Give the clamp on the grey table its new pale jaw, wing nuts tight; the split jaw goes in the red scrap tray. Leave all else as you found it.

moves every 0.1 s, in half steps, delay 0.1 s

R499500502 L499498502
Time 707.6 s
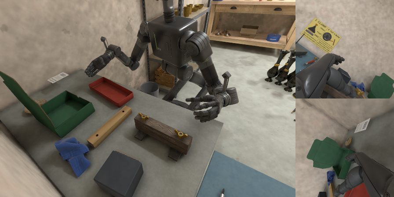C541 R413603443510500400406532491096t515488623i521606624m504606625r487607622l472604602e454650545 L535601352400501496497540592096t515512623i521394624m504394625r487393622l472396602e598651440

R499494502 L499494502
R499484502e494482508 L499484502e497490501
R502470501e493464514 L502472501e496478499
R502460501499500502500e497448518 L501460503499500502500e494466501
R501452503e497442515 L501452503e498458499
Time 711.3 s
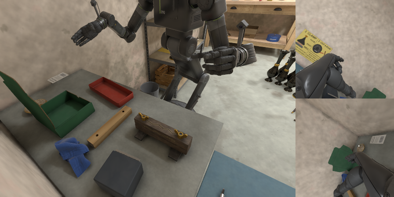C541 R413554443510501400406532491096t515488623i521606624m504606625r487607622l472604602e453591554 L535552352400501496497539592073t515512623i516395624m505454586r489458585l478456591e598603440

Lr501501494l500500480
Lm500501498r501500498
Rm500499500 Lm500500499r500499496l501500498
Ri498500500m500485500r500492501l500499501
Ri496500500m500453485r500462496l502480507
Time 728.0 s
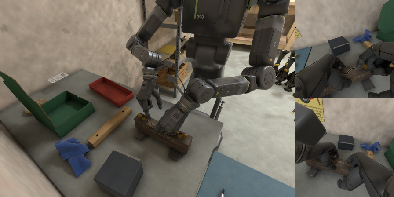C541 R499615360532591472433500426036t515513624i515585626m507544574r490540566l479539559e476582466 L501622344458586528557501582024t515482625i514431625m506455563r490458556l478458551e608593379

R482498542i500494500 L503510500
R466498531 Lt499477495i504521494
R457500516
R455500497
R457500480i499500499
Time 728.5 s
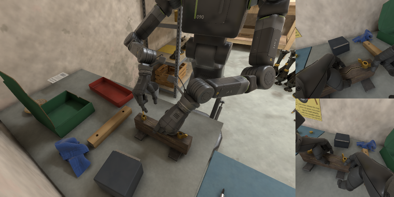C541 R493614367532590472434500425033t515513624i516578626m507544574r490540566l479539559e472581475 L501622343459587528557501582024t515482625i516431625m506455563r490458556l478458551e608593379

R467500467
R483500455i498503499
R502500453i498505500
R522498456i499506500
R537496467i500507500e515502463
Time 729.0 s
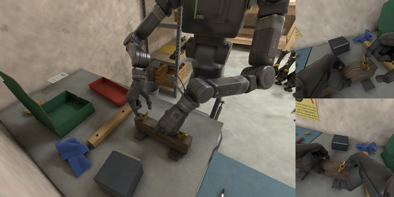C541 R488615359532591472433501426032t515513624i514577625m507544574r490540566l479539559e472579469 L501622343459587528557500582024t515482625i516431625m506455563r490458556l478458551e608593379

R548496481i501505500
R548498501i501502501
R546498518i501499501
R533498533i501496501
R518498544i501494500
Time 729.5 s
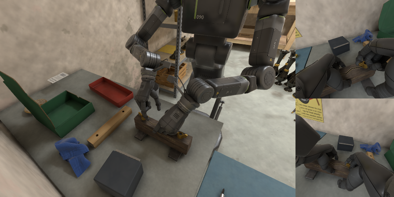C541 R498614358532591472433500426037t515513624i514586625m507544574r490540566l479539559e475581464 L501622343459587528557500582024t515482625i516431625m506455563r490458556l478458551e608593379

R500498546i501494500
R484500542i501495500 L501512502
R469500531i500496500
R456500518i500497500
R453500501i499498500
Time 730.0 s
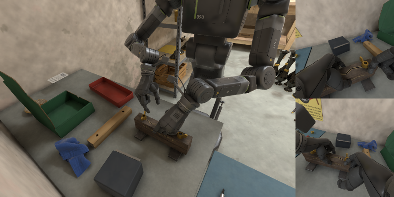C541 R496614367532591472433500425034t515513624i516579626m507544574r490540566l479539559e473581473 L501622343459587528557501582024t515482625i516431625m506455563r490458556l478458551e608593379

R457500483e486482495
R466500468
R480502457i498503500
R500500454i499503500
R518498458
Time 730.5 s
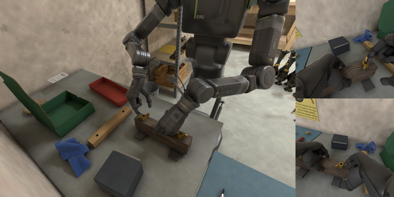C541 R487615361532591472433501425033t515513624i515578626m507544574r490540566l479539559e471578471 L501622343459587528557501582024t515482625i516431625m506455563r490458556l478458551e608593379

R528496471
R529498485
R521498494
R510500500
hold
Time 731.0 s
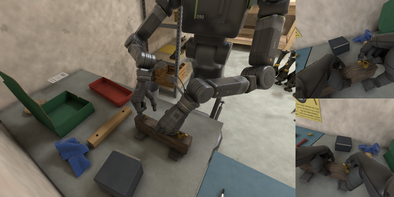C541 R493614356532591472433500426034t515513624i515580626m507544574r490540566l479539559e474579465 L501622343459587528557501582024t515482625i516431625m506455563r490458556l478458551e608593379

hold
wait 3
R499500498
hold
hold
hold
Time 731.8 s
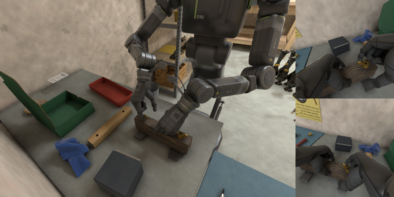C541 R493615356532591472433500426034t515513624i515580626m507544574r490540566l479539559e474580465 L501622343459587528557501582024t515482625i516431625m506455563r490458556l478458551e608593379

R484500495t500505500i500495500
R467504493
R464506492t500505500i500495500
R475506494t500504500i500494500
R488504497t500504500i500494500
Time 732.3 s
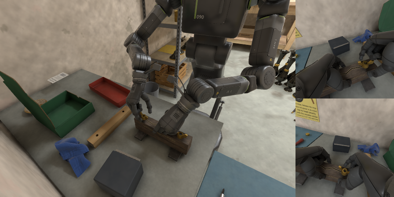C541 R487616355532591472433500425026t515518624i515574626m507544574r490540566l479539559e473578464 L501622343459587528557501582024t515482625i516431625m506455563r490458556l478458551e608593379

Ri500494500
Rt500504500i500494500
Rt500504500i500494500
Ri500494500
R500500500t500504500i501493500 Lt500477495
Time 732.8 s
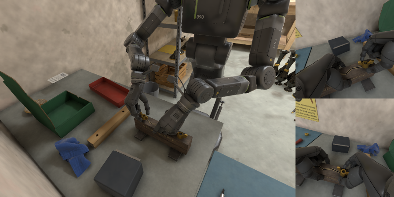C541 R486616354532591472433500426016t515524624i515565626m507544574r490540566l479539559e473578464 L501622343459587528557501582024t515482625i516431625m506455563r490458556l478458551e608593379

Rt500504500i501493500
Rt500504500i501493500
Rt500504500i500499499
Rt500504500
Rt500501500i501495499
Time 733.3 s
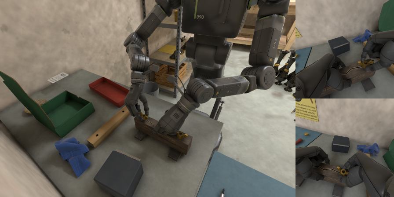C541 R486616354532591472433500426010t515528624i515561626m507544574r490540566l479539559e473578464 L501622343459587528557501582024t515482625i516431625m506455563r490458556l478458551e608593379

Rt500504499i501489498l500500499
R500500500t500509497i502484496m500500497r500500497l500500497
Rt501512496i503483494l501500497
Rm500500497r500500497
R501498502t501512497m500500497r500500497l501501498
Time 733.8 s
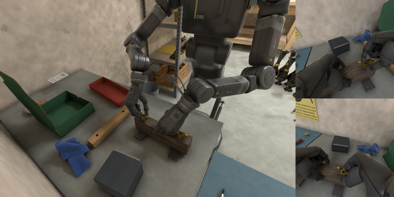C541 R486616354532591472433500426008t515529624i516559626m507544571r490540563l479539557e473578464 L501622343459587528557501582024t515482625i516431625m506455563r490458556l478458551e608593379

R501492502i502485495m500500497r500500497l501500498
R503482500m500500497l500500498
R503474500m500500497r500500497l500500498
R503470510
R503470530t502513497m500500497r500501497l500501498e479488526
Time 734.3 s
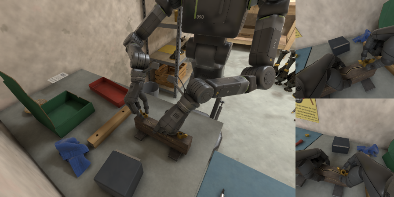C541 R487612355532591472433500425008t515528624i516558626m507544567r491540559l479540554e472577464 L501622343459587528557501582024t515482625i516431625m506455563r490458556l478458551e608593379

R502478556
R505492579500498500500m500500497l500501498
R508510590i502487495m500501498r499501499
R508526587
R508544570
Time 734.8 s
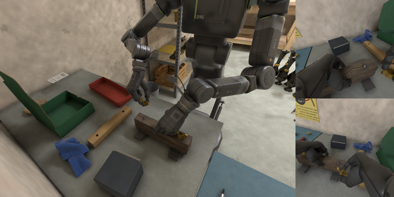C541 R488611371532591472434500425008t515528624i517558626m507545564r490541557l479541551e468577477 L501622343459587528557501582024t515482625i516431625m506455563r490458556l478458551e608593379

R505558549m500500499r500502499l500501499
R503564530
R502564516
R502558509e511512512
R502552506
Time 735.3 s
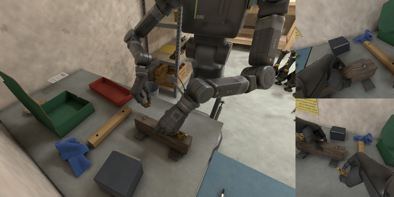C541 R489626382532590472434500425009t515528624i517558626m507545563r490543556l478542550e470580490 L501622343459587528557501582024t515482625i516431625m506455563r490458556l478458551e608593379

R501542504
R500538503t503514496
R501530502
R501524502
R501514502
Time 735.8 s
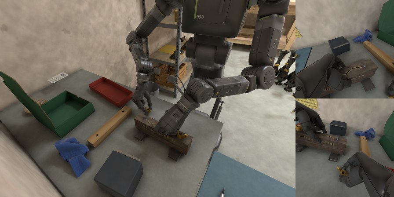C541 R489636383532591472434500425008t517528624i517558626m507545562r490543556l478542550e473584492 L501622343459587528557501582024t515482625i516431625m506455563r490458556l478458551e608593379

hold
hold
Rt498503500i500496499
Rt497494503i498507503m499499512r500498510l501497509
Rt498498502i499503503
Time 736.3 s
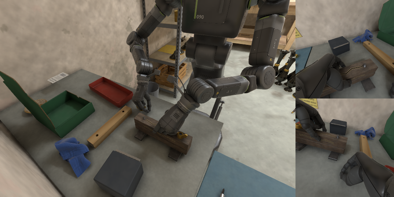C541 R489637383532591472434500425000t517537622i518549623m507545563r490543556l478542551e473584492 L501622343459587528557501582024t515482625i516431625m506455563r490458556l478458551e608593379

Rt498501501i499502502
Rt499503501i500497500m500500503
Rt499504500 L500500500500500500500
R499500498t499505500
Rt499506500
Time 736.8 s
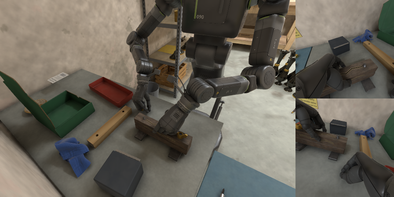C541 R489637383532590472434500425000t516537625i517551626m506543574r490541566l479539559e473584492 L501622343459587528557501582024t515482625i516431625m506455563r490458556l478458551e608593379

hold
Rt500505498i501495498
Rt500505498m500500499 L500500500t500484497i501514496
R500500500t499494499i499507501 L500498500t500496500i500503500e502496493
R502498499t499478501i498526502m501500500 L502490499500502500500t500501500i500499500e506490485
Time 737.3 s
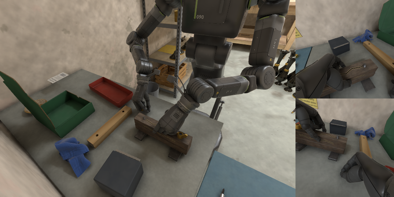C541 R489637383532591472434500425000t516539625i517551625m506543574r490541566l479539559e473584492 L501622343459587528557501582024t515482625i515430625m506455563r490458556l478458551e608593379

R502496499t499469500i498534500m500500501 L503466498500508500500t500501500i501499500
R503488500t499469499i499531498 L509444496497516500500t500502500i501498500
R504464499500498500500t500482498i500523496 L524436495497526500500t500502500i500498500
R514440492499496498500t500494499i500508499 L542450493498534497500t500506500i500492500m500501503r500501502l500501501
R536432475496496498500i500500501 L557468489498538497500t500504500i499492500m500501506r500503503l501502505
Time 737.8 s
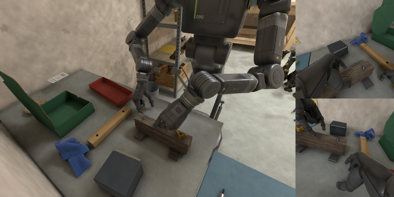C541 R489631382533590472435501424046t515506624i515590624m506543574r490541566l479539559e471582491 L505612342465588533570501572030t515486625i516426626m506456563r490458556l478458551e612587371

R560436457498494497500t500502500 L565482486496538498500t500501500m500500507r500502506l500501503
R573446437498494497500i500497501 L565492486496538498500m500500506r500501504l501501506
R567454423498492497500t500501500e519508415 L560492487498536497500m500500506r500500503l501501504
R545460413496492495500i500499500e517498409 L554492489498534497500r500500502
R518462408496492495500e512486410 L548492491498530497500r500500502l500500502
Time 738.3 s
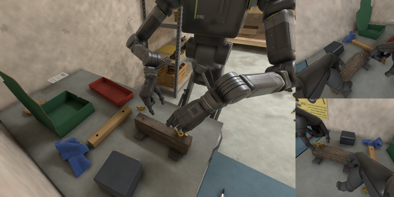C541 R504618365537588472439501421043t515507624i515587626m506543574r490541566l479539559e475584473 L521609339479590539589501546034t515487625i515420626m506456573r490460562l479461558e622582364

R497466414496494498500e511480422 L541494494499524498500r500500502l500500501
R489472423496496498500e509478433 L533494497499520498500r500500502l500500501
R492480436496496498500 L526494498499516498500r500500502
R497490447 L519494498499512498500
R504498459499498498500 L510496500
